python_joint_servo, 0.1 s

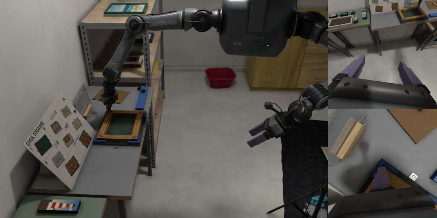R joints 15 89 -82 68 -33 3 26, 100 -788 45, -18 -25 -95, -80 60 0, 0. L joints 77 40 -92 96 -38 13 -136, 522 17 271, 6 -74 -67, -97 11 -22, 94. Torso joints 607. Base. Camera 1530 -115 1061, -81 -19 -56, -21 98 -2
right.servo_j([0.253, 1.549, -1.423, 1.189, -0.572, 0.050, 0.462])
right.gripper.move(0.000)
left.servo_j([1.338, 0.693, -1.610, 1.674, -0.672, 0.235, -2.373])
left.gripper.move(0.094)
torso.move(0.607)
base.move(0.000, 0.000, 0.000)

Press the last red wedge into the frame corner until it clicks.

right.servo_j([0.247, 1.528, -1.425, 1.172, -0.562, 0.047, 0.464])
left.servo_j([1.338, 0.694, -1.610, 1.674, -0.672, 0.235, -2.374])
